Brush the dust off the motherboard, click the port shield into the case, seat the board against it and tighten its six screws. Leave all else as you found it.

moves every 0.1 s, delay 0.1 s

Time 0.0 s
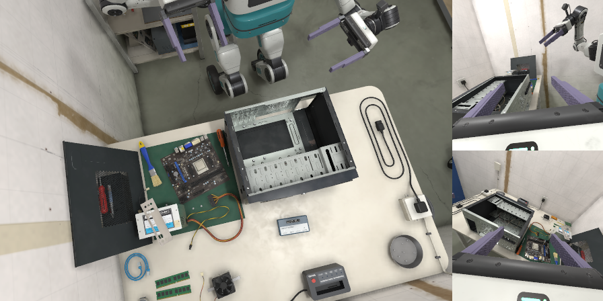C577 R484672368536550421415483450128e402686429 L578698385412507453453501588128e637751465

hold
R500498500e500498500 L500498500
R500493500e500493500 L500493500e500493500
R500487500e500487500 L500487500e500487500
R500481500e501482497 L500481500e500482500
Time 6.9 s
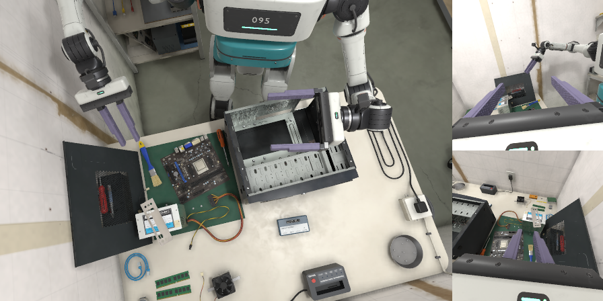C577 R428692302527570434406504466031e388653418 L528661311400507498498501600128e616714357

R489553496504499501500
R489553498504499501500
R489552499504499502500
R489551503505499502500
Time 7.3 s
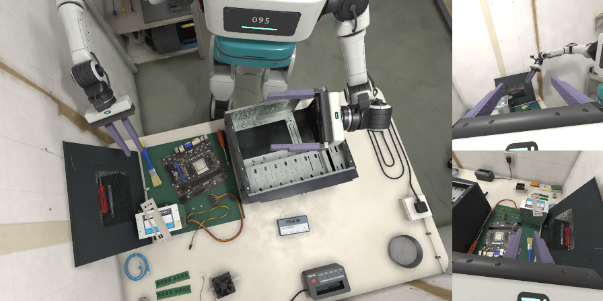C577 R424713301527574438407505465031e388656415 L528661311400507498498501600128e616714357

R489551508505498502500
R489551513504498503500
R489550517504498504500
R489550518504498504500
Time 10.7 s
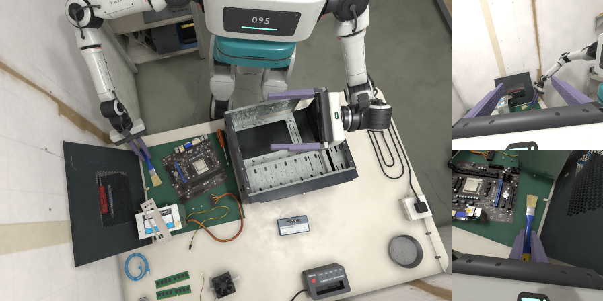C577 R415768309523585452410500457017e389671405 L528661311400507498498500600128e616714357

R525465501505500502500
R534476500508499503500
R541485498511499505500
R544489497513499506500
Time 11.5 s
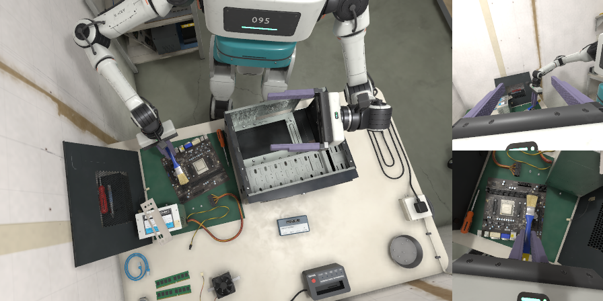C577 R449752309509598480410500456017e397679381 L528661311400507498498501600128e616714357

R545490498513499506500
R546490498514499506500
R546489498513499506500
R544489499512499506500
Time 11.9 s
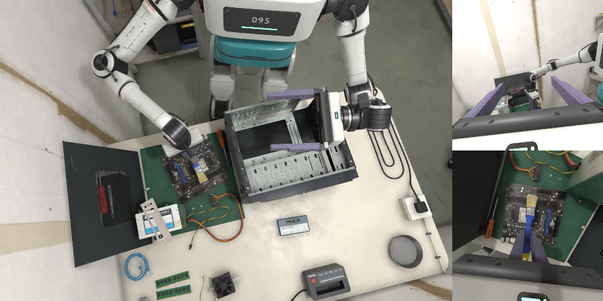C577 R469747308500600501411500455017e415682358 L528661311400507498498500600128e616714357

R534495500510499505500
R523503501507499503500
R510511504503500501500
R501515505
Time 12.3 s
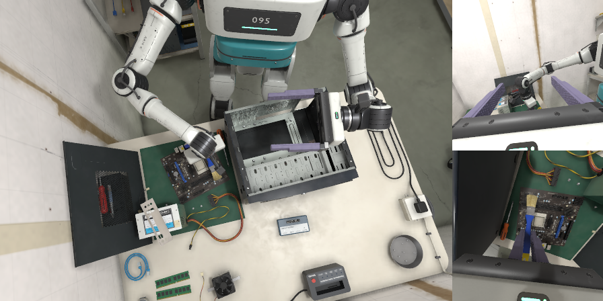C577 R480749309494599512411500454017e427683349 L528661311400507498498501600128e616714357

R498512504
R500506501
R503502494
R506501488
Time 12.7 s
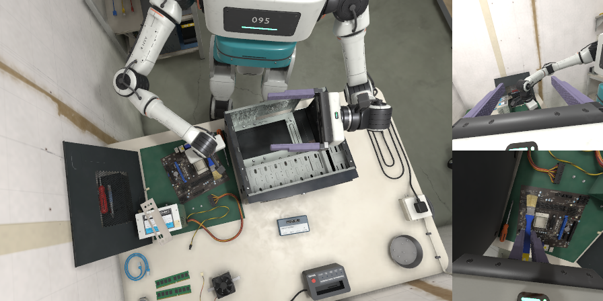C577 R481751308494599511411500454017e427684349 L528661311400507498498501600128e616714357

R508500486
R507501487
R501501498
R495501509
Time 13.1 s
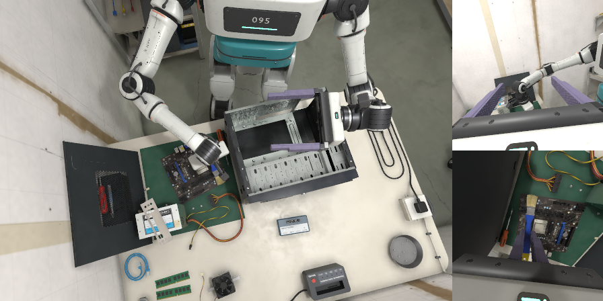C577 R483751304494599511411500454017e431684347 L528661311400507498498500600128e616714357

R492500515
R493500513
R499500502
R505500491
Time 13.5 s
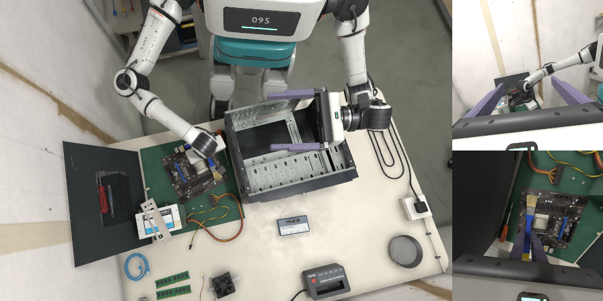C577 R480751308494599511411500454017e427684350 L528661311400507498498501600128e616714357

R508500486501500501500
R506501487
R500501498
R495501509
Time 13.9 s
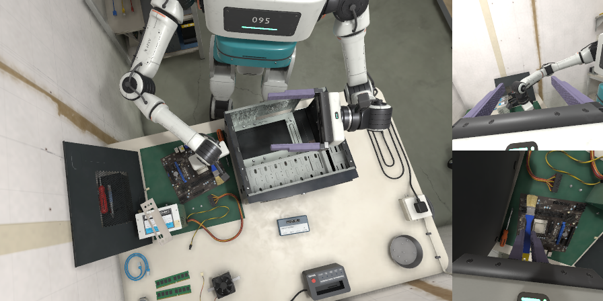C577 R482751304494599512411500454017e431684347 L528661311400507498498500600128e616714357

R492501515
R493500514
R496500509
hold
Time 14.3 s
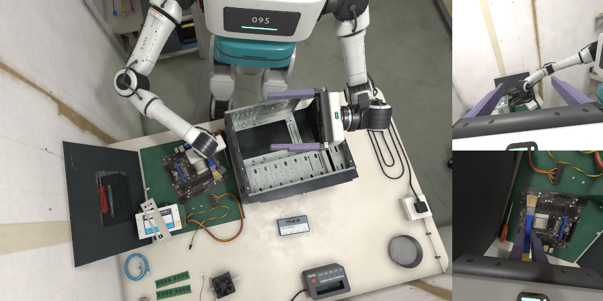C577 R480751309494599511411500454017e426684350 L528661311400507498498501600128e616714357

hold
hold
R503501494
R506501488
R507501485
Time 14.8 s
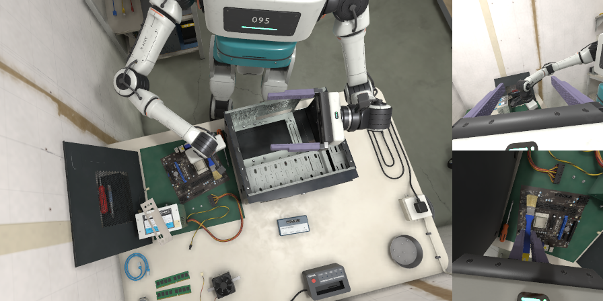C577 R481751308494599512411500454017e429684348 L528661311400507498498501600128e616714357

R506501487
R501501498
R496501509
R492501514
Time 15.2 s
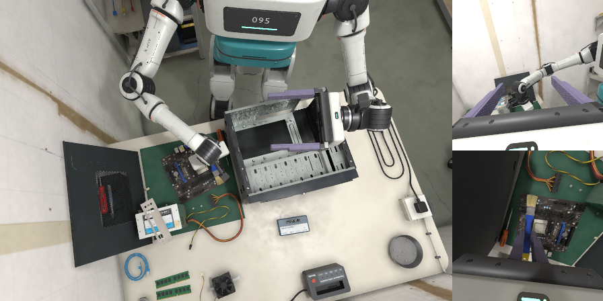C577 R482751305494599511411500454017e430684348 L528661311400507498498500600128e616714357

R493500513
R499500503
R504500491
R507501485
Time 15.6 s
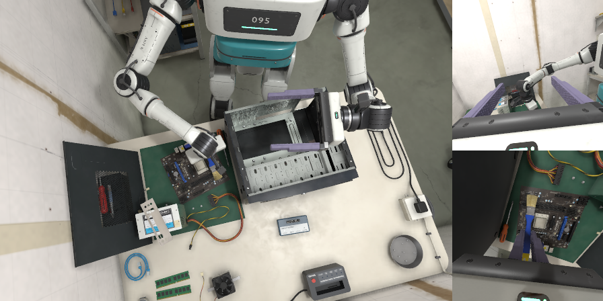C577 R481751308494599512411500454017e429684348 L528661311400507498498501600128e616714357

R507501487
R501501498
R495501509
R492501515
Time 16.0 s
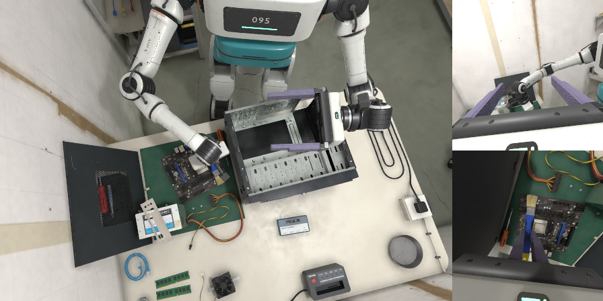C577 R482751305494599511411500454017e429684348 L528661311400507498498500600128e616714357

R493500513
R499500502
R505500491
R508501486
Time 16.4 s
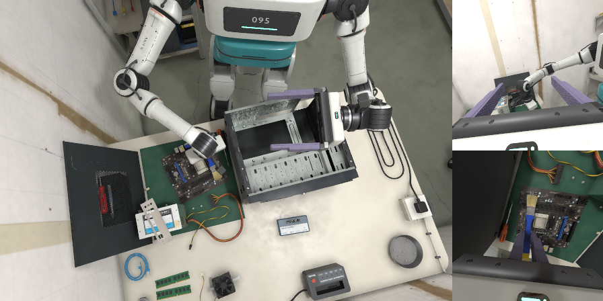C577 R481751308494599512411500454017e429684348 L528661311400507498498501600128e616714357

R507501487
R501501498
R495501509
R492501514
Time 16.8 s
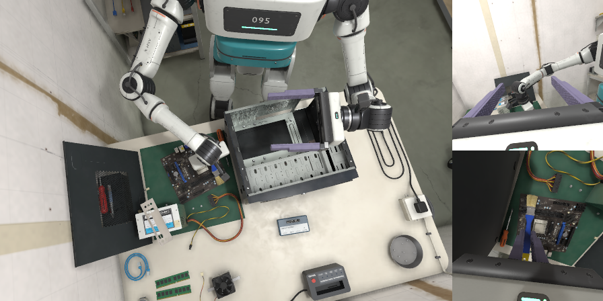C577 R482751305494599511411500454017e430684348 L528661311400507498498500600128e616714357

R493500513
R499500503
R504500491
R507501486
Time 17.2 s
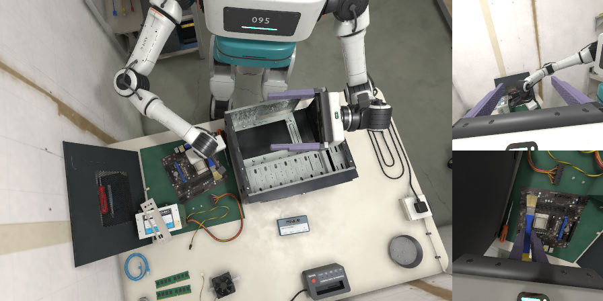C577 R481751308494599512411500454017e429684348 L528661311400507498498501600128e616714357

R506499486
R494490490498500499500
R481481494495500497500
R467482499492500496500
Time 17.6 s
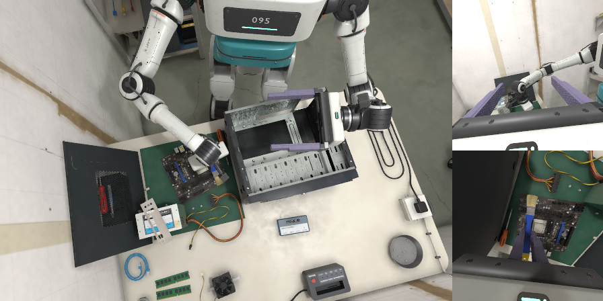C577 R480748302495599510411500454017e427681348 L528661311400507498498500600128e616714357

R460490503492500496500
R470496503495500497500
R486498501498500498500
R496499500499500500500
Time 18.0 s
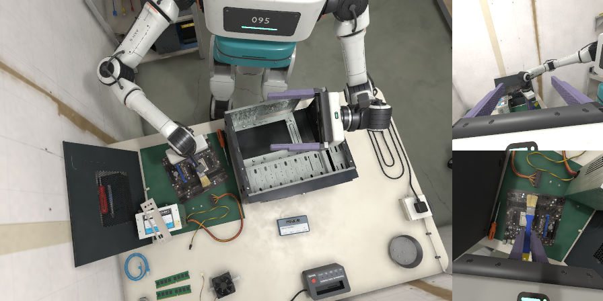C577 R466744303500600500411500454017e414680358 L528661311400507498498501600128e616714357

hold
hold
hold
R481507502495500497500
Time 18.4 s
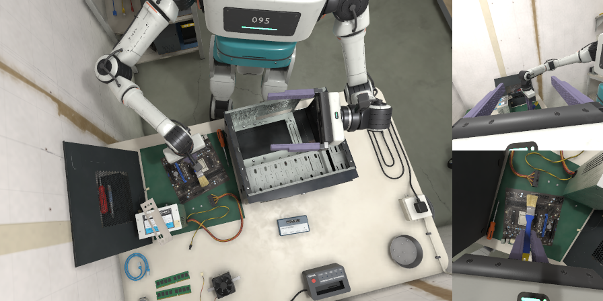C577 R465744303501600498411500454017e414680358 L528661311400507498498500600128e616714357

R462514505489501494500
R454517507486501493500
R455516507486501493500
R456516507487501493500
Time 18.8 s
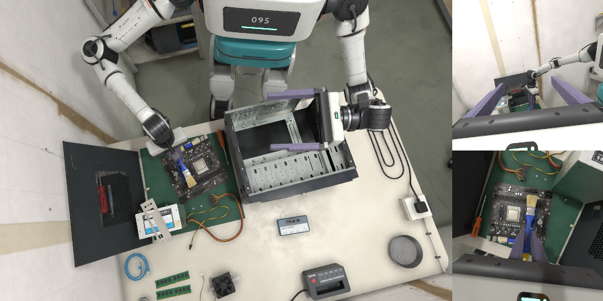C577 R448751306509598481411500455017e398679379 L528661311400507498498501600128e616714357

R456516506487501494500
R456516506487501494500
R456516507487501493500
R458515506487501493500
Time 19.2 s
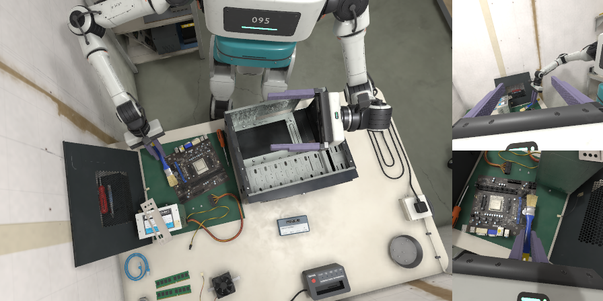C577 R428758309519591462410501456017e390672400 L528661311400507498498500600128e616714357

R462515505488501495500
R473517502492501497500
R484519500
R492520499
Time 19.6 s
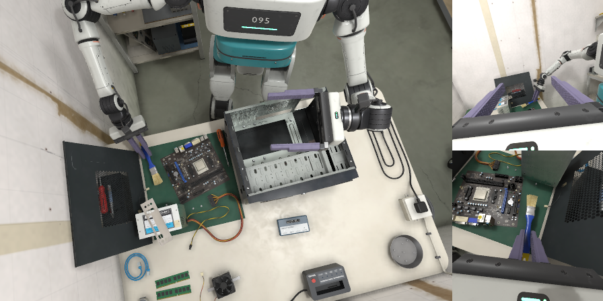C577 R416766310523584452410501457017e389670406 L528661311400507498498500600128e616714357

R494518498
R496512499
R498506500500500500514
R500502500
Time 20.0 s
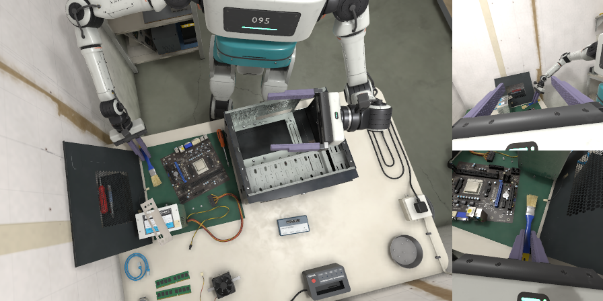C577 R414771309523584452410501457017e390673404 L528661311400507498498501600128e616714357

hold
hold
hold
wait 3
R502483508
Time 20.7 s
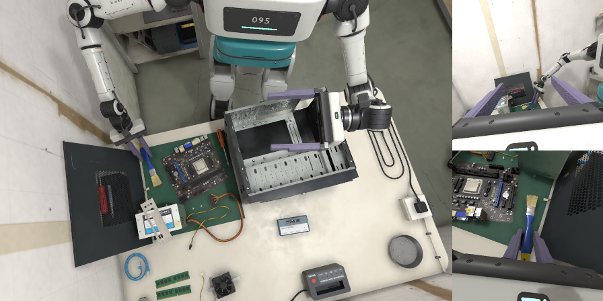C577 R414771309523584452410501457031e390673404 L528661311400507498498500600128e616714357

R505466513501500501540
R509460500502499501540
R514463483503497501540
R516465473504497502540
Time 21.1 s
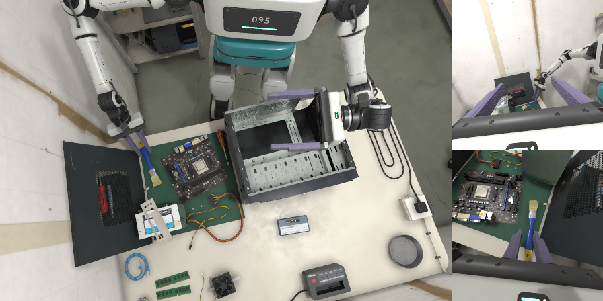C577 R417758310523586453410500456035e389667407 L528661311400507498498501600128e616714357

R516466470504497502529
R516465470503497502500
R516466470503498502500e507506467
R514468468503498502500
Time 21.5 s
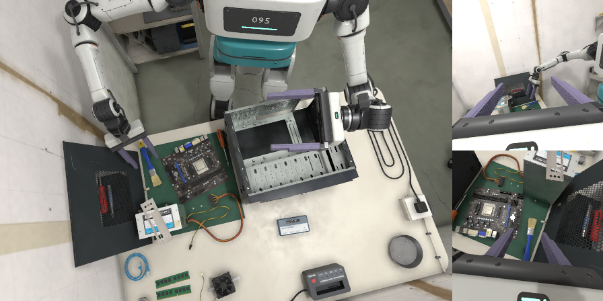C577 R424742297522589459412500452075e391671395 L528661311400507498498500600128e616714357

R511471465503498501500
R508477461502498501500
R505481457501499501500
R502486454
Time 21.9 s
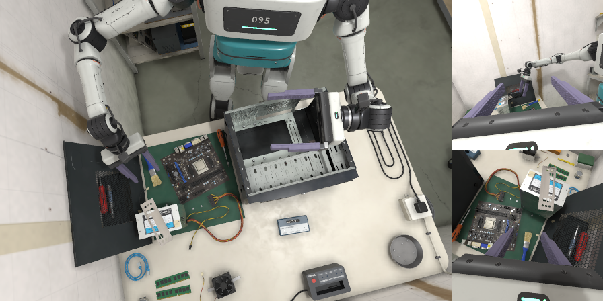C577 R429730281521591463414500450075e398673376 L528661311400507498498501600128e616714357

R500490455
R499494469
R499497486
R498499496
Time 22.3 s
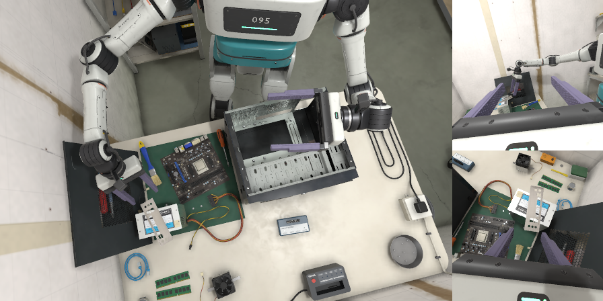C577 R429726265522591464414501450075e406673364 L528661311400507498498500600128e616714357

hold
R500501499
hold
hold
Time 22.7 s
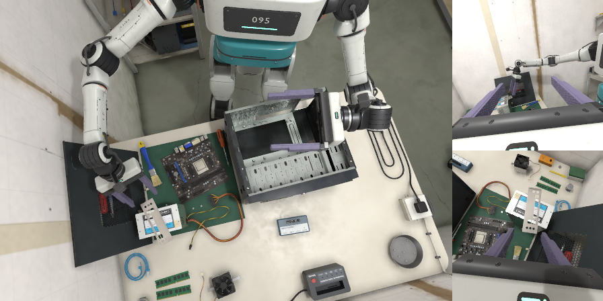C577 R429726265521591463413500450075e406673364 L528661311400507498498500600128e616714357

hold
R500508494
R501516488
R503518488
R503514490
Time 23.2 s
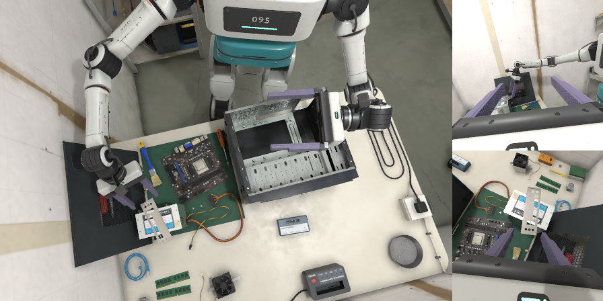C577 R430731262521591464413500450075e409675360 L528661311400507498498500600128e616714357

R502512493
R502511495
R502508497
hold
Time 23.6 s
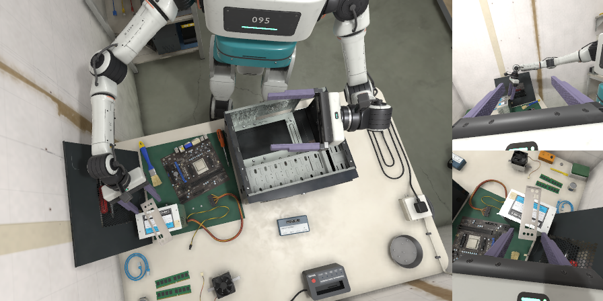C577 R431736259521591464413500450074e412676358 L528661311400507498498500600128e616714357

R500501499
hold
R500501499500500500460
R500501500500500500460
R500501500500500500460
hold
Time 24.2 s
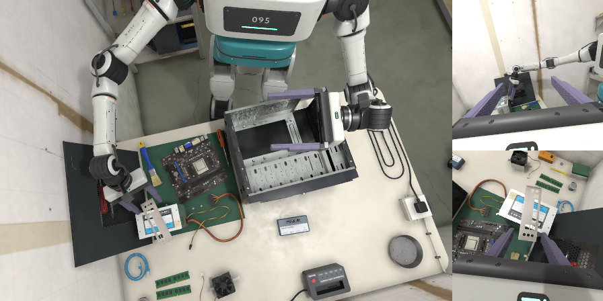C577 R431736259521591463413500450075e412676358 L528661311400507498498501600128e616714357

hold
R500500499500500500460
R500500500500500500490
R500500500500500500490
R500500500500500500490
hold
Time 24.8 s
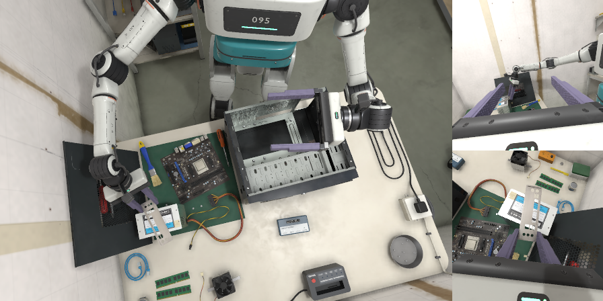C577 R431737259521591463413500450047e412676358 L528661311400507498498501600128e616714357

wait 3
R503483507
R506466514
R506459517
R507460517
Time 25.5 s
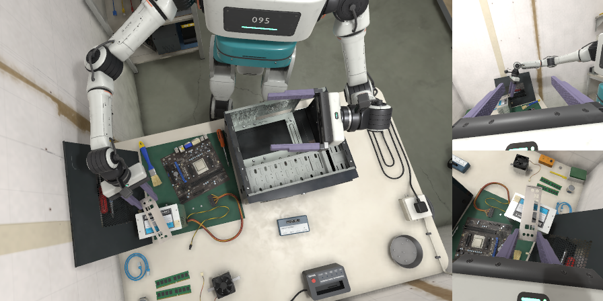C577 R433725263520591463413499450047e407673362 L528661311400507498498501600128e616714357

R507460517
R507462516
R505475511
R503489505
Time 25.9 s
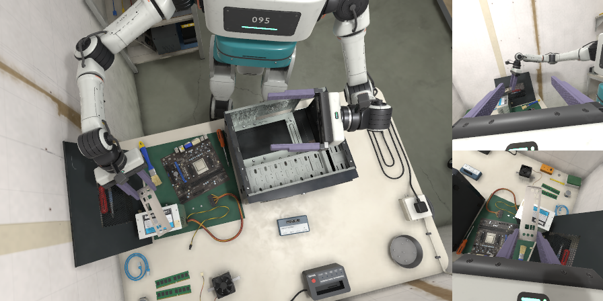C577 R435710270520591463413499450047e404667365 L528661311400507498498501600128e616714357

R501496501
hold
hold
hold
B499500504
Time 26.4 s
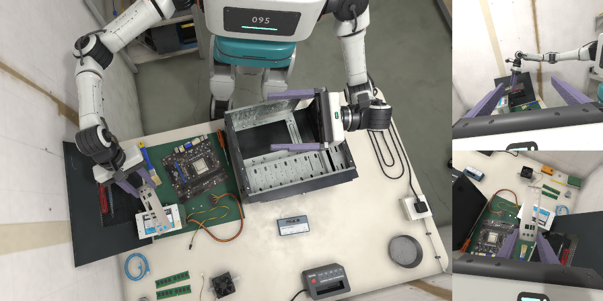C577 R436709270521591463413500450047e404667365 L528661311400507498498500600128e616714357

B499500516
B500500533
R502500499 B501500549
L502500499 B500500560
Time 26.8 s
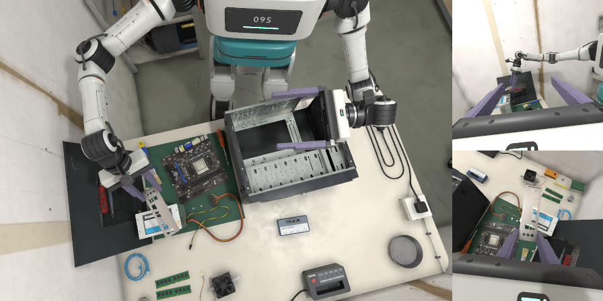C577 R450709262524591465418500442047e409667354 L537661312401507489489501599128e621714365

B500500565
L501500501 B500500564
B500500558
B500500547
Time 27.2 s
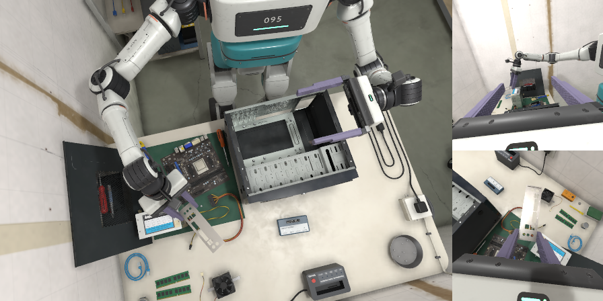C577 R481709250530591471431500428047e424667333 L558661316405507470470500595128e630714385

B500500532
R499500500 L498500500 B500500515
R498500500
hold
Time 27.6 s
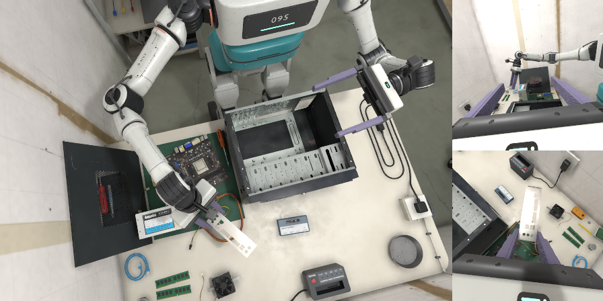C577 R492709248532591473435500424047e429667327 L564661318407507464464500593128e631714391

hold
hold
R512497521505501496500 L500503498495502495460
R523494542509502491500 L501506496490504489460
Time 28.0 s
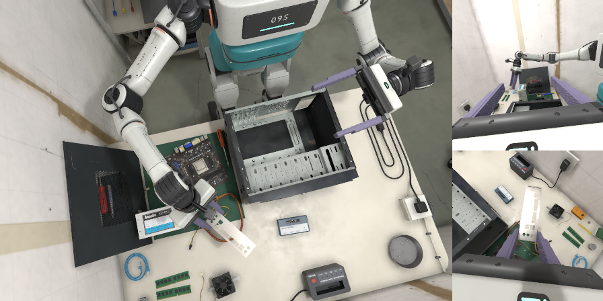C577 R491709249533591473435501424047e428667328 L564661318407507465465502594128e631713390

R527492550510502490500 L501508495489504487460
R527492551512501489500 L501508495489504487500
R527492550512501489500 L501508494488504488500
R527492550512501489500 L501508494488504488460
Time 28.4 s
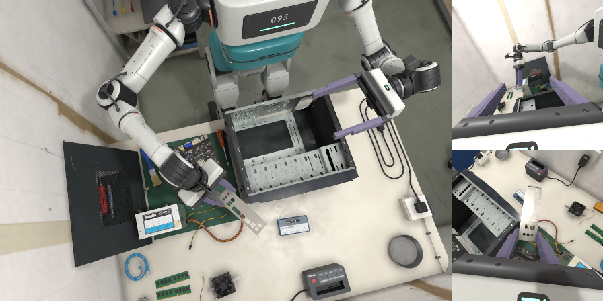C577 R503706271546588486434522428047e422669332 L564665316407520469473524593098e634708385

R528492550512501489500 L501507495489504487460
R528491550512501489500 L502507495489504487460
R527491550512501490500 L502508494489503487460
R527491550511501490500 L502508494489504487460
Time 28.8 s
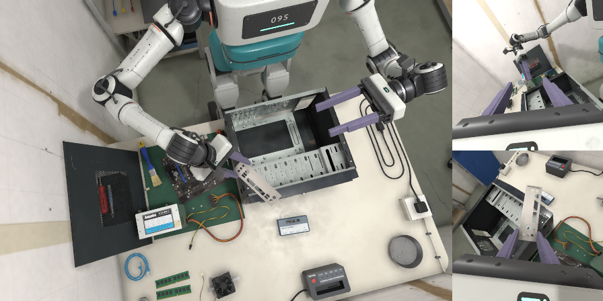C577 R516701295560580501439547436047e418671336 L565668313411534470488546588049e635703381

R527491549511501489500 L502507494488504487476
R525491546511501489500 L502507494488504488500
R517493532508501493500 L502508494489504488500
R508497515504501497500 L502507494489504488500
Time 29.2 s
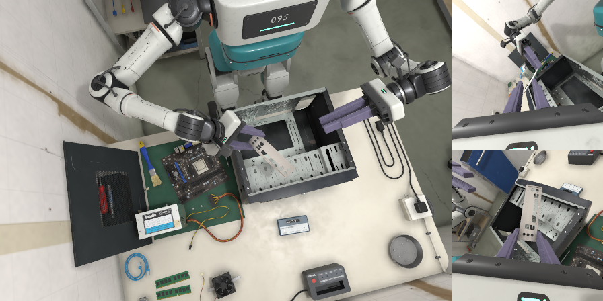C577 R526698313570571509444562445047e415673340 L566671311415543469501561580025e637699378

R503499505 L502507494489504487500
L502507493489504487500e500494494
L502507494488504487500e499495495
L502506494488504488500
